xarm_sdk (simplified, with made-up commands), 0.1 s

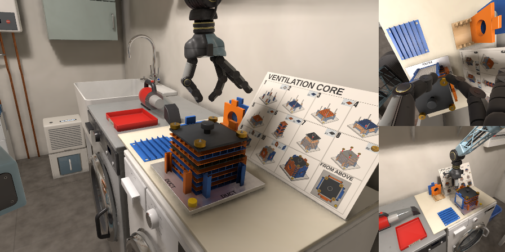R 685 -79 223, 7 -4 -100, 79 -61 8, 17, tips 0 -21 175, 30 124 157, 0 19 178, -30 124 157. Base. Camera 92 -519 402, 71 60 -36, 65 -76 3
arm.set_servo_cartesian([685.3, -78.6, 222.6, 175.2, -0.6, 52.0])
arm.set_gripper_position(94)
arm.move_thumb(0.0, -21.1, 175.5)
arm.move_index(30.3, 124.4, 157.3)
arm.move_middle(0.0, 19.0, 177.8)
arm.move_ring(-30.3, 124.5, 157.0)
base.move(0.0, 0.0, 0.0)

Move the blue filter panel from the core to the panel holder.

arm.set_servo_cartesian([662.5, -79.5, 221.5, 175.6, -0.4, 31.0])
arm.move_thumb(0.0, -21.5, 175.6)
arm.move_index(30.3, 123.8, 157.3)
arm.move_middle(0.0, 19.1, 177.8)
arm.move_ring(-30.3, 123.8, 157.7)
base.move(0.1, 0.0, 0.0)
